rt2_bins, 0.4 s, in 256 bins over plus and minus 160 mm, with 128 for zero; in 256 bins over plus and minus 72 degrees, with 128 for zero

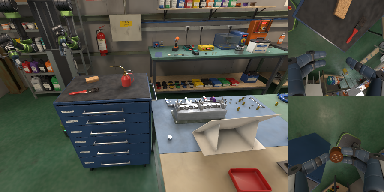R 397 -200 369, 0 0 -100, -86 -50 0, 23, tips 0 -21 130, 12 19 130, -12 19 130. L 501 183 465, 43 -5 -90, 83 41 38, 44, tips 0 31 129, 12 -30 131, -12 -30 131. Base. Camera 1762 467 802, -80 24 -56, 30 95 -2

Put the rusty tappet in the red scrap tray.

0 129 127 128 128 128 128 239 128 128 128 128 128 128 128 128 128 129 127 128 128 128 128 166 128 128 128 128 128 128 128 128 128 176 44 140
